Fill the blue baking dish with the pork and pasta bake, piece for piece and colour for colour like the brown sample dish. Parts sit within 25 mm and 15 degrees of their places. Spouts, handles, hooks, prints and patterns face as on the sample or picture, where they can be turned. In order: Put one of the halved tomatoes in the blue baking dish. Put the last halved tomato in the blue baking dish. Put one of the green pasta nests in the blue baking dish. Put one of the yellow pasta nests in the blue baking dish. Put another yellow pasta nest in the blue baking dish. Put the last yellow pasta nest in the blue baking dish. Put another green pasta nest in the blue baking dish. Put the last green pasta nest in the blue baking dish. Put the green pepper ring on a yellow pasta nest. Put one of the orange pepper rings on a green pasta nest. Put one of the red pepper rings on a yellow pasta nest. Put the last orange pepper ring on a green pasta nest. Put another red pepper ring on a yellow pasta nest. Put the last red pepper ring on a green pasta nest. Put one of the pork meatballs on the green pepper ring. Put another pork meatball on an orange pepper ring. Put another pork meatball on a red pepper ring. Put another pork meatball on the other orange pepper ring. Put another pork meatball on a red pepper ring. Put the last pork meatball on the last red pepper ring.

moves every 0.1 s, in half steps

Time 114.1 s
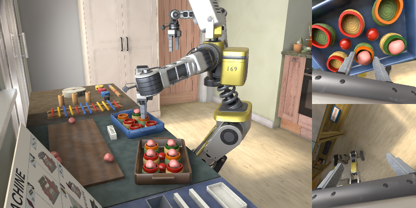C518 R529551690500600500539500592110e600498700 L484614560500600500510500599047e493556489

L492446477
L484448447499498498500
L476468418499498496500
L471484402500498494500
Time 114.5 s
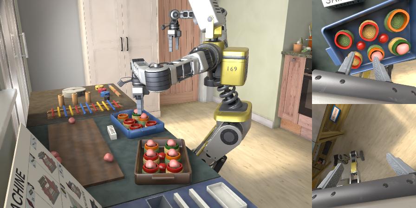C518 R529551690500600500539500592110e600498700 L480604547502600500509500600047e501550481

L469494399500498494500
L469498399500498494500
L469500399499498496500
L469500399499498496500
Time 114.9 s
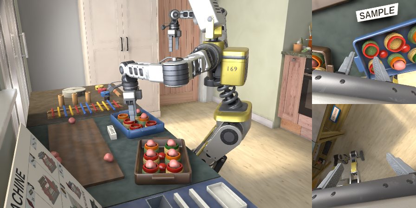C518 R529551690500600500539500592110e600498700 L473604525506600500507500600047e515544472

L469500399497498495500
L469500399498498493500
L470500397500498494500
L470500397499498496500
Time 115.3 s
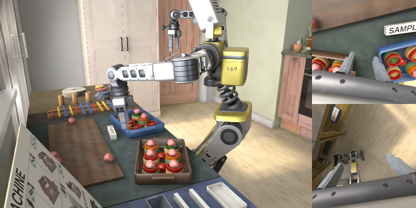C518 R529551690500600500539500592110e600498700 L467604503511599500506499600047e523540469

L469500399497498495500
L469500399497498495500e501506498
L469500399499498496500
L469504401499498496500
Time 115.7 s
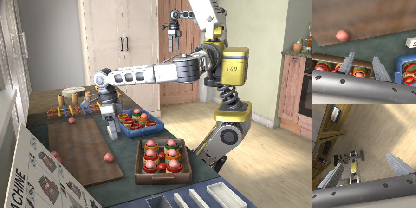C518 R529551690500600500539500592110e600498700 L461604481515599500504499600047e524541468

L472512406499498496500
L477528424
L483538445499500498500
L490528472
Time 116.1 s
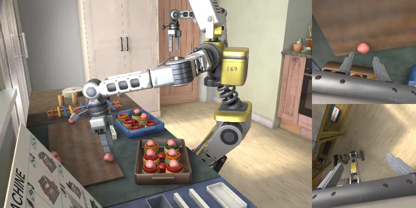C518 R529551690500600500539500592110e600498700 L456610466517598500503499600047e518543470

L496510493498500499500
L500500500
hold
L500504500500500500497
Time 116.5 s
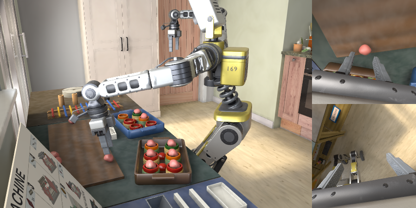C518 R529551690500600500539500592110e600498700 L456610466517598500503500600047e518543471

L498524501500500500496
L498544501
L498538501500500500497
L499522502
